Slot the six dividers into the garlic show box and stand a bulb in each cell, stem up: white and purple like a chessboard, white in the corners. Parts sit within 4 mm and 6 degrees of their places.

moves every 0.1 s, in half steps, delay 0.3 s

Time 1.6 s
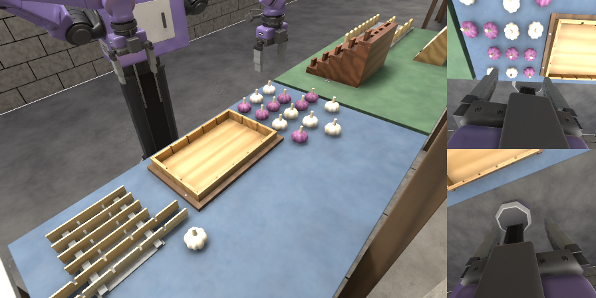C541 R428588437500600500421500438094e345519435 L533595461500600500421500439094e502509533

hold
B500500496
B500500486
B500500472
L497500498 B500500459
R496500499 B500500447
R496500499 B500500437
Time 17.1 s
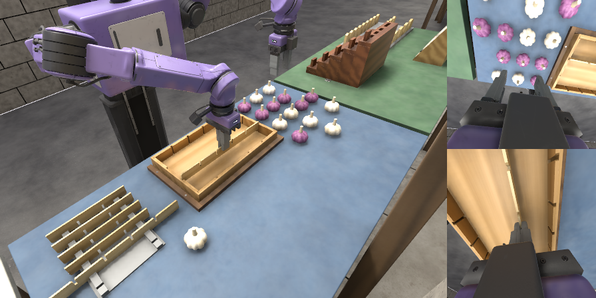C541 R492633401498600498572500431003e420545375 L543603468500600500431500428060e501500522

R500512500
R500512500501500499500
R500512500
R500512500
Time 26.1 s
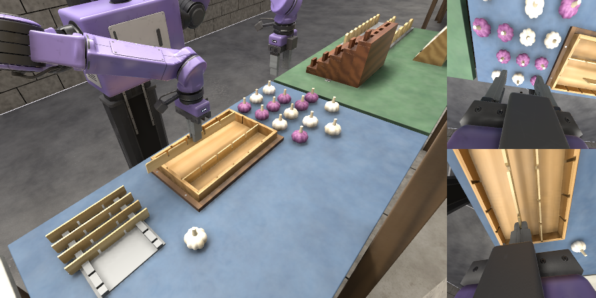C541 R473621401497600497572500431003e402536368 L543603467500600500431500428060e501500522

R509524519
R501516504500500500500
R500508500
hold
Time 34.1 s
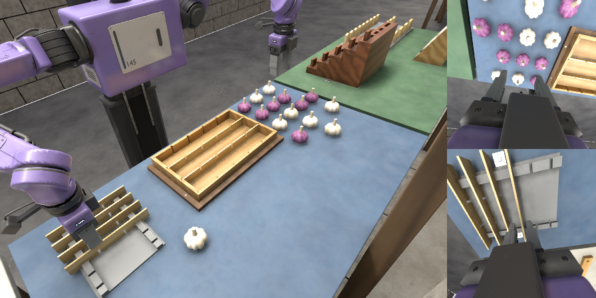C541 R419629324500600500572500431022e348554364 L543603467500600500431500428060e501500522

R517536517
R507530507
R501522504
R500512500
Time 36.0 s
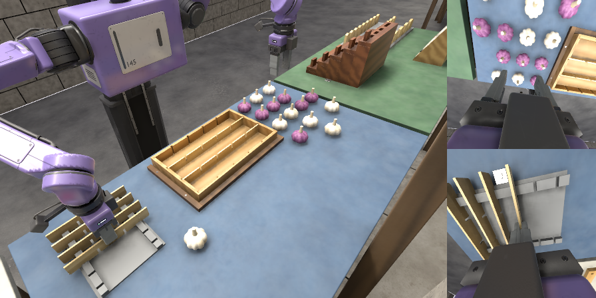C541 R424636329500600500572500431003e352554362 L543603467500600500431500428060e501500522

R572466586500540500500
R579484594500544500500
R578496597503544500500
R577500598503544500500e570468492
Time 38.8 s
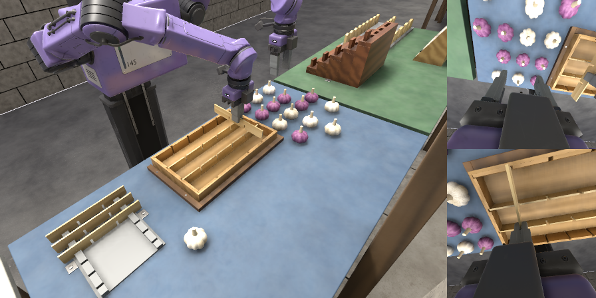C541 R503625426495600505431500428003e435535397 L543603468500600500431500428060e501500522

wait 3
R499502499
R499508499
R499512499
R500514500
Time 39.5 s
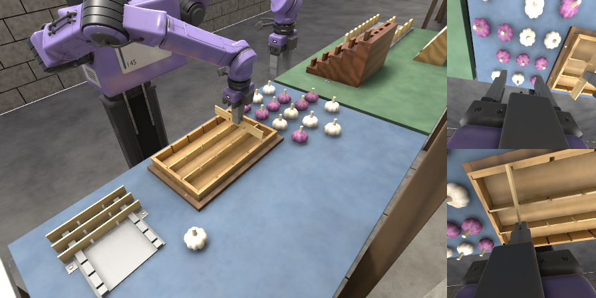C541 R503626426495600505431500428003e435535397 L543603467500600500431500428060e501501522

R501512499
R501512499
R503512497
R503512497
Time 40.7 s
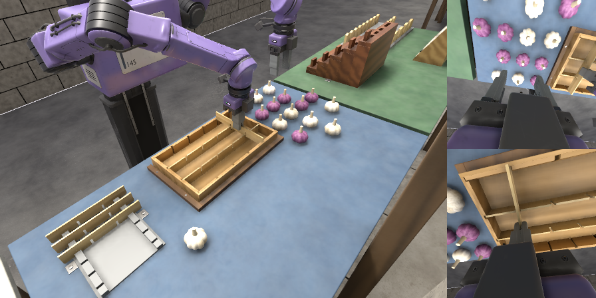C541 R504632426496600504431500428003e436538397 L543603467500600500431500428060e501501522

R499512501496500496500
R500512500e501504499
R500512500497500497500
R500512500
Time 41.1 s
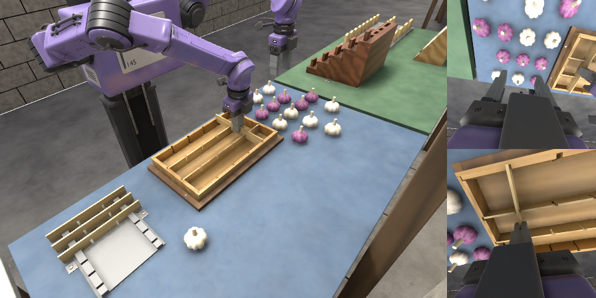C541 R504634426498600502431500428003e437538398 L543603467500600500431500428060e501501522

R499512501499500499500
R499512501
R500508500
hold
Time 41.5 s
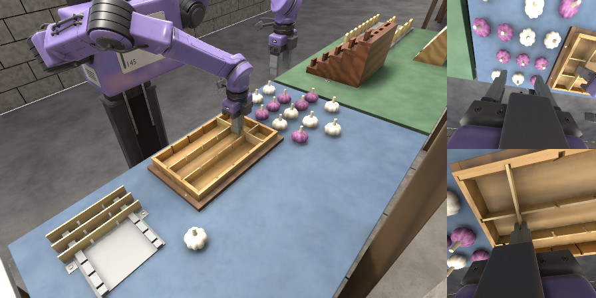C541 R504636426500600501431500428003e437538398 L543603467500600500431500428060e501500522

hold
hold
R500504500500500500519
R500502500
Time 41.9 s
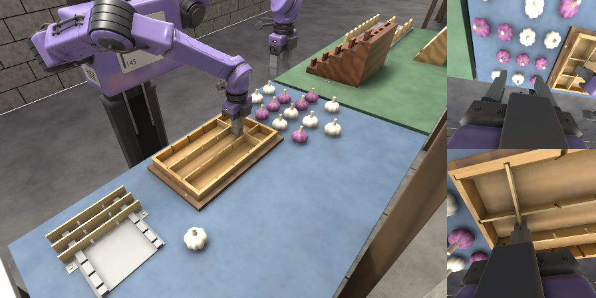C541 R504637426500600500431500428003e437539398 L543603468500600500431500428060e501500522

hold
hold
hold
hold
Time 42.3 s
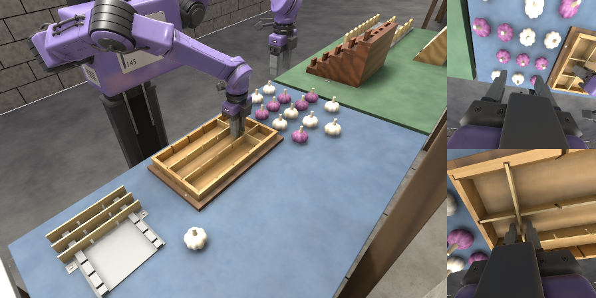C541 R504638426500600500431500428022e437539399 L543603467500600500431500428060e501500522

R500490500
R500476500
R494452494500498500500
R488424487500494500500e471458481
R468416467500484500500e453450462
R445432442500474500500e433454439
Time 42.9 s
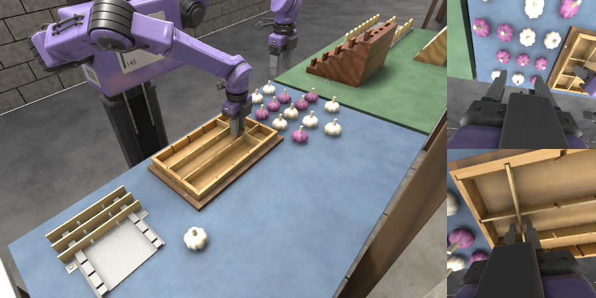C541 R504636426500600500431500428022e437538399 L543603467500600500431500428060e501500522

R423460419500464500500e420466425
R412482407501458501500e413480417
R407494403500456503500e408492419
R406498405499456501500e404500423
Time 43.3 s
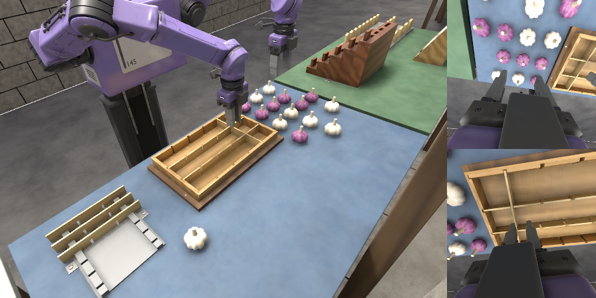C541 R499624421501600500437500422022e430530393 L543603468500600500431500428060e501500522

R406500405499456501500e398506428
R406502405499456501500e394512435
R407502403500454503500e391520441
R407502403500454503500e388524449
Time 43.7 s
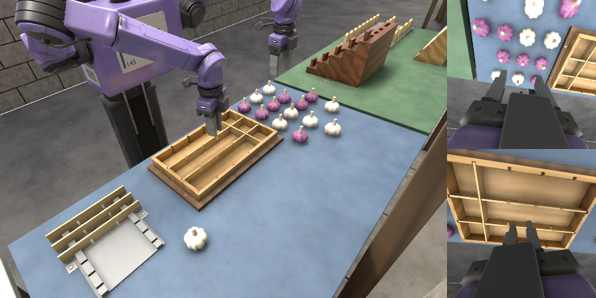C541 R484621405501600500459500409022e413527378 L543603467500600500431500428060e501500522

R407502403499456501500e385528458
R406502405499456501500e382532466
R406502405499456501500e382536475
R406502405500456503500e384540483
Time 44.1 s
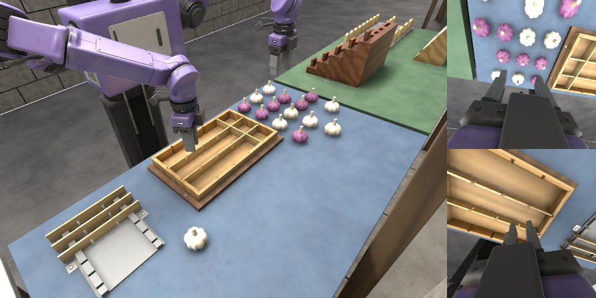C541 R467621388500600500485500401022e394530367 L543603467500600500431500428060e501500523

R407502403500456503500e387544492
R407502403499456501500
R407502403499454501500
R406502405499454501500
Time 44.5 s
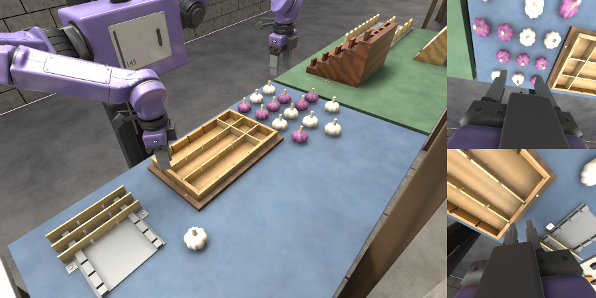C541 R451621371501600500512500401022e373536362 L543603467500600500431500428060e501500523

R406502405500456503500
R405504403500456503500
R409506405499458501500
R413512409499458501500
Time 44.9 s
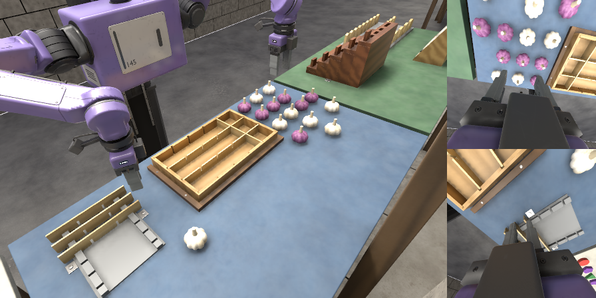C541 R435621354501600500538500408022e354544363 L543603467500600500431500428060e501501523

R424520423499464501500
R440532441500472503500
R463536461499482501500
R481532480
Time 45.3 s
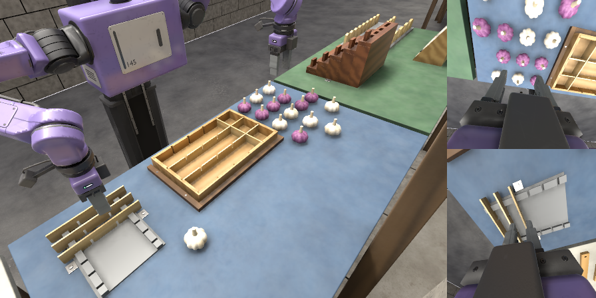C541 R420621338501600500561500421022e342552367 L543603467500600500431500428060e501501523

R492522491
R499510499500500500500
R500504500
hold
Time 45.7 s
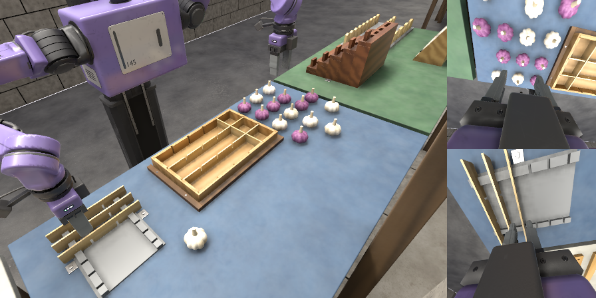C541 R412627330500600500571500429022e339556368 L543603467500600500431500428060e501501523

hold
hold
hold
hold
R506504506
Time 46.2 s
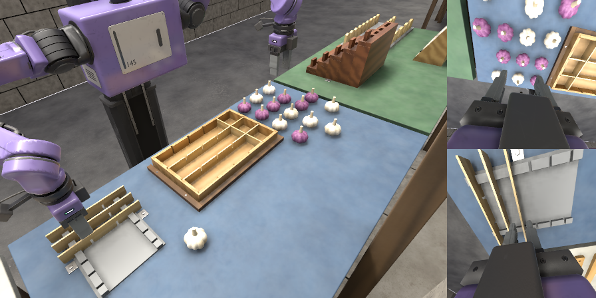C541 R411628330500600500571500429022e339556368 L543603467500600500431500428060e501501523

R514510514500498500500
R525520526
R532526533500498500500e520496489
R528534529500498500500e520500489
R518536519
R510532507
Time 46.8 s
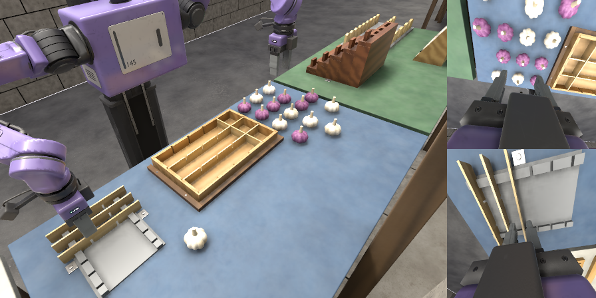C541 R413630332500600500571500430022e340555367 L543603467500600500431500428060e501501522

R501522501
R500512500
hold
hold
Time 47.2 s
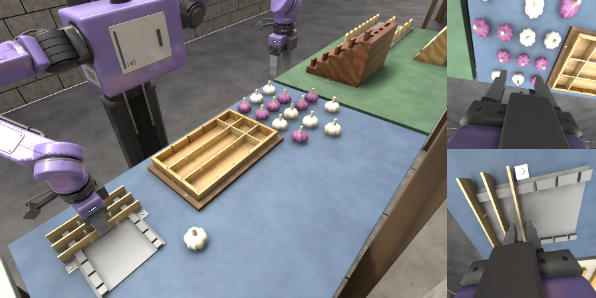C541 R417636336500600500572500431022e344555366 L543603467500600500431500428060e501501523

hold
R500500500500500500478
hold
hold
hold
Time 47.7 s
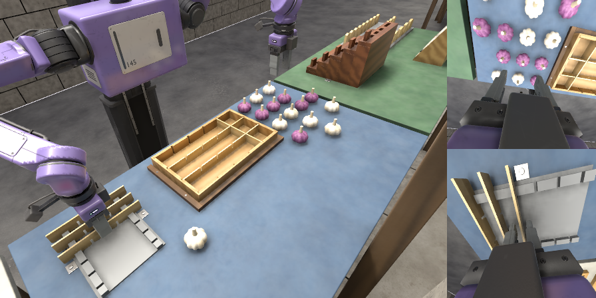C541 R417638336500600500572500431022e344555365 L543603467500600500431500428060e501501523

hold
hold
R500484500
R501462501
R507430507500504500500
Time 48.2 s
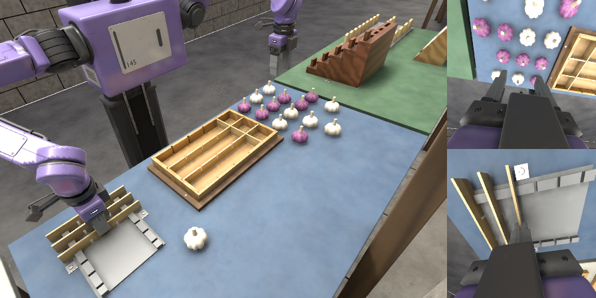C541 R417638336500600500572500431003e344555365 L543603467500600500431500428060e501501523

R517410517500510500500
R537418539500522500500
R559444562500534500500
R573472577501544501500e553460483
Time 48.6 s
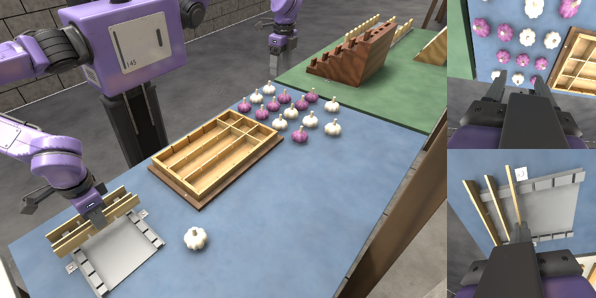C541 R418630336500600500571500430003e343555366 L543603467500600500431500428060e501501523

R577488581501546501500e563460482
R577496581500548500500
R579500582501546499500
R577500584500548500500
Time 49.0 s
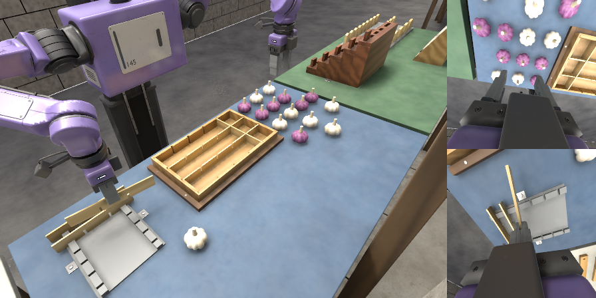C541 R428620347500600500555500416003e347549365 L543603467500600500431500428060e501501523

R577500584501546501500e592456495
R577500581500548503500e596460499
R577502581501548501500
R577500581500548500500
